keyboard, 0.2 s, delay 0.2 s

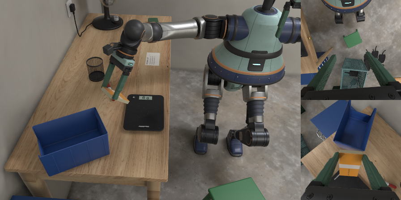R -135 612 706, -39 87 -30, -63 -1 78, 61. L 491 446 818, 0 100 0, 100 0 -7, 80. Camera 843, 1 68 73, 100 -1 0

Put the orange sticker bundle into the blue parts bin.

R> a36 r2 s22 k3 e4 j6 x9
